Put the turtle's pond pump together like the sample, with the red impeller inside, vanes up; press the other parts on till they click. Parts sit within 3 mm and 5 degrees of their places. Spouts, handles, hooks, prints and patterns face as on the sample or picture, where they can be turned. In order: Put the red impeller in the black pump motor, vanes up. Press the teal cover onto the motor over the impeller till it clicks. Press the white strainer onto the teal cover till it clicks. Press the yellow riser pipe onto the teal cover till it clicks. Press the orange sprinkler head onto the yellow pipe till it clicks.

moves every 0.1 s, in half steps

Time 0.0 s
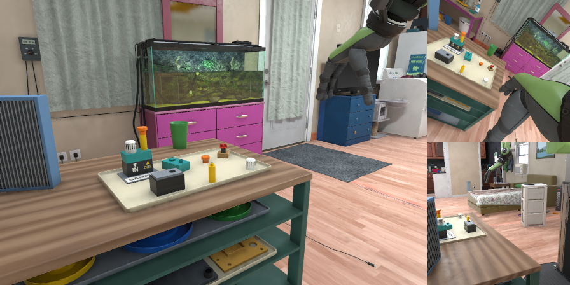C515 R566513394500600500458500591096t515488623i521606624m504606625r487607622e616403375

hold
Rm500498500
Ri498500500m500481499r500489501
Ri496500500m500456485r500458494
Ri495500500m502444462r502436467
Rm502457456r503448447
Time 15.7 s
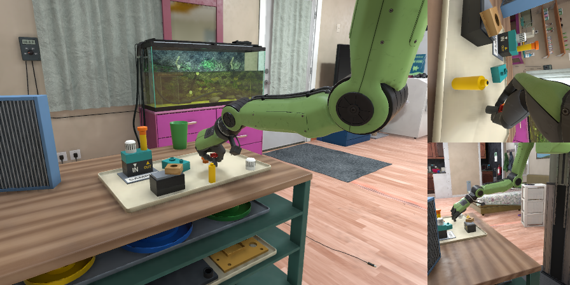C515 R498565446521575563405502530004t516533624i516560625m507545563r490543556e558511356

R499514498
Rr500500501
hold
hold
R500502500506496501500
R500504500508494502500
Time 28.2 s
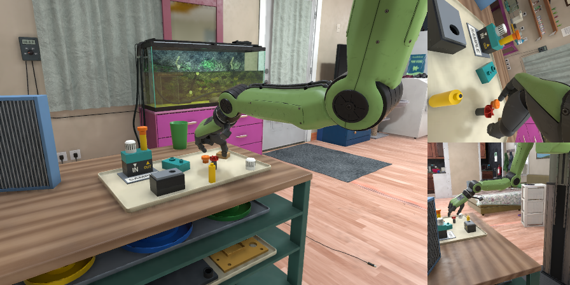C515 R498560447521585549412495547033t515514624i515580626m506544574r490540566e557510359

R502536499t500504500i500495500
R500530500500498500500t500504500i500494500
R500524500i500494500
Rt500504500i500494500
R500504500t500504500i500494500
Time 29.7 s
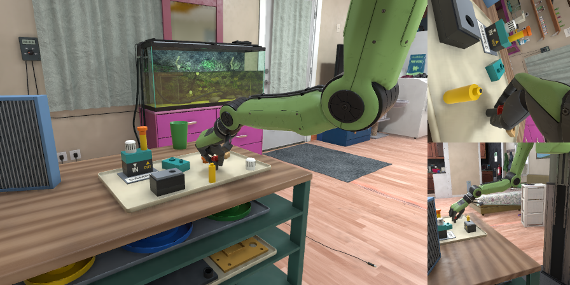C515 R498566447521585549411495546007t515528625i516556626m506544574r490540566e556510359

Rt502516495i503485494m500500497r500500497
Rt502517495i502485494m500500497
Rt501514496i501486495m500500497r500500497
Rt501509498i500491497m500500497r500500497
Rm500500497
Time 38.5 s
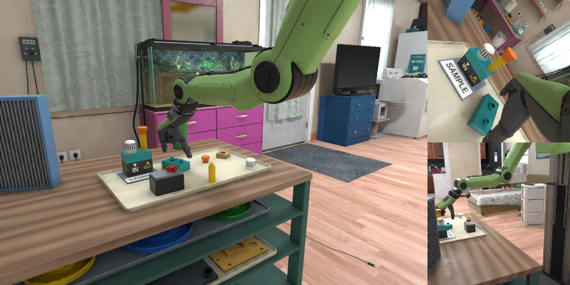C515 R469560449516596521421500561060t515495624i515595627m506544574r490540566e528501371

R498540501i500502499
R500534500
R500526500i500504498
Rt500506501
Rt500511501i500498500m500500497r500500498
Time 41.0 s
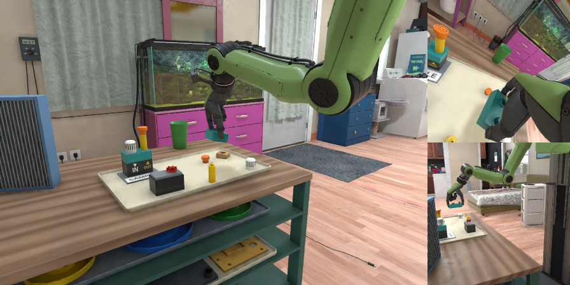C515 R500543443512599493473510596047t515505624i515591626m506545566r490542558e552505370

R500500500t502531496i502469498r500501499
R499500498500500500500
Rt502532496i502467497m500500499 B498500505
R500500500 B496500516
B493500529
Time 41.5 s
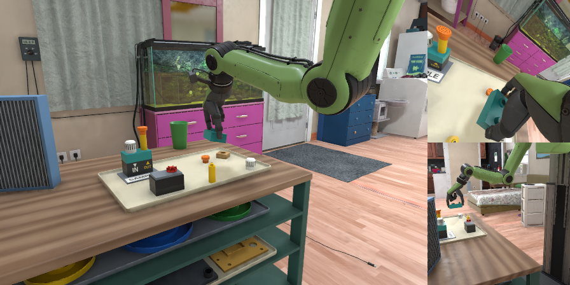C515 R498543442512599493472510595047t515506625i516591626m506545563r490543557e551505370

R499498498 B490500540
B487499550
R499498498 B485499559
R499500498 B484499566
R497500499 B482499571
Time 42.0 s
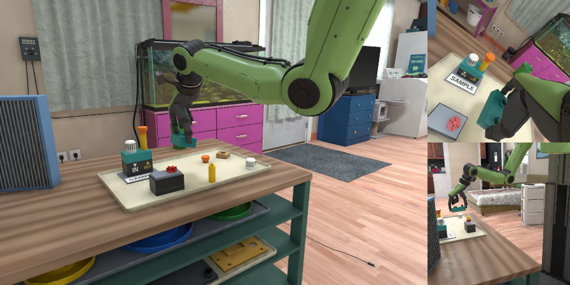C515 R474543428513599495454510588047t515506625i516591626m506545563r490543557e540505367

B481499576
B480499580
B480498581
R499500498500500500500 B480498581
B481499576
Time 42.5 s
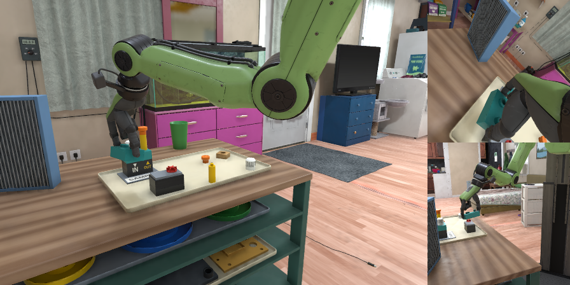C515 R445543398514599499430511571047t515506625i516591626m506545563r490543557e525505360

R500500500 B483499570
B484499565
B486499559
R500500500 B488499549
B491499539
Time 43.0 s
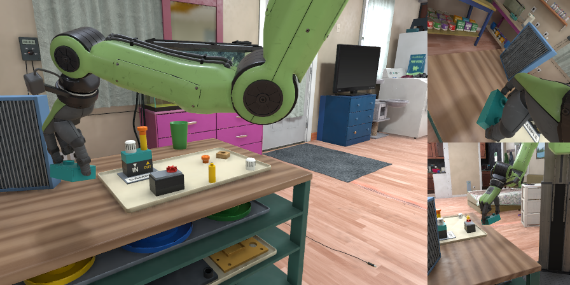C515 R429543371514599502416511554047t515506625i516591626m506545563r490543557e516505351

R501500502 B494499527
B497499515
R501500502
hold
hold
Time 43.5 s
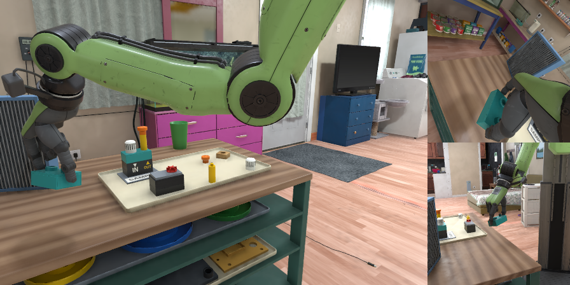C515 R427543365514599503414510550047t515506625i516591626m506545563r490543557e514505349

hold
R508500512499510498500 B500500500
R515500526497522495500
R520502537496532493500
R522502541496536493500t503533495i501466497r500500499
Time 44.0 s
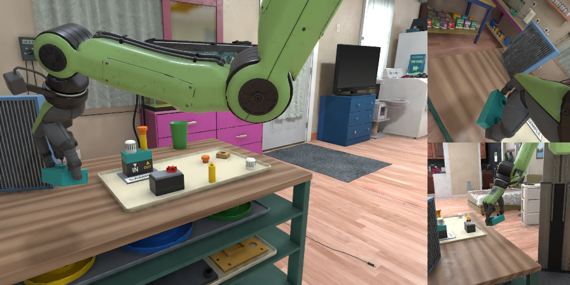C515 R429543369516599499422514560047t515506625i516591626m506545563r490543557e514504351

R525502541496538493500
R525502541496538493500
R525502541497538492500
R525502541497538492500
R524500539498538494500
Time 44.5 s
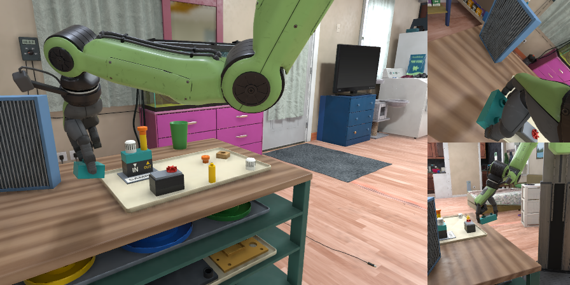C515 R436544379520597489448521583047t517506625i514591626m506545563r490543556e513501357

R524500539500538493500
R525502538500538493500
R525502538500538493500
R524502539502538492500t501532495
R522502541502538492500
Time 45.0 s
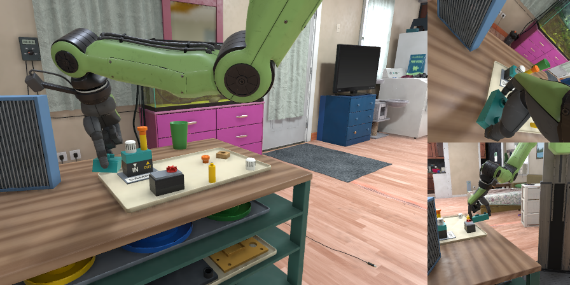C515 R442545389521596481480523595047t517506624i514591626m506545563r490543556e510497361

R524504537502538492500
R523504535503538493500
R523504535503538493500t500532495
R525502534503538493500
R525502531504538492500
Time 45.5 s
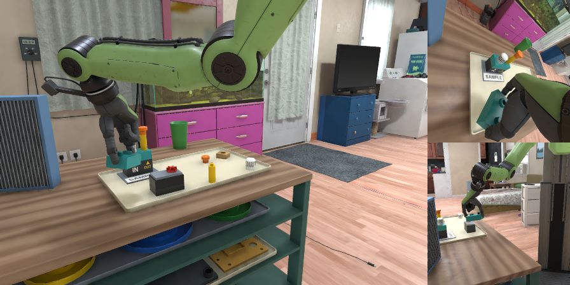C515 R448546398520595476516521596047t516506624i514591626m506545563r490543556e506493365

R525502531504538492500
R527502530504538492500
R528500527506538491500
R530500523506538491500
R530498523506538491500
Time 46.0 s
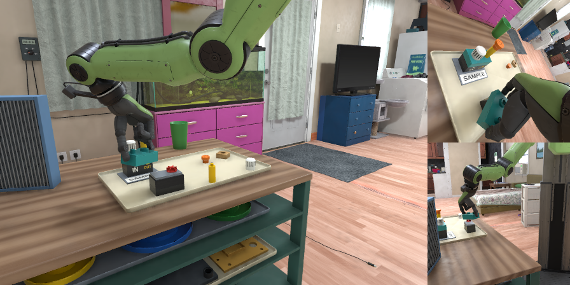C515 R454546405518595473549515586047t515506624i514591626m506545563r490543556e502488367

R530498521508536490500
R532496519508536490500
R533498517508536490500
R532500515508536490500
R532504512508534490500
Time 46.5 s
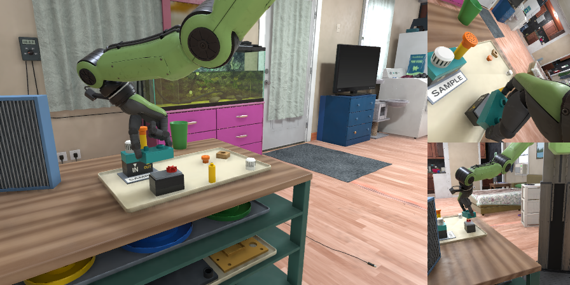C515 R462546410517595474576504565047t515506624i514591626m506545563r490543556e498484370

R531508511508532490500
R526522507506524494500
R517532503502514499500t500532496i503466497
R507524500
R502508499
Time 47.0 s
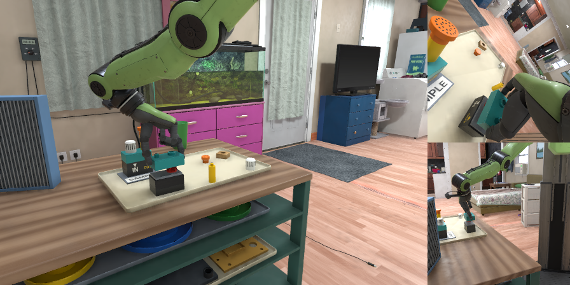C515 R468552412517595474586499550047t514506624i515591626m506545563r490543556e494480370

hold
hold
R498506501501502502500
R497512499502504503500
R497516499502504503500t503533496
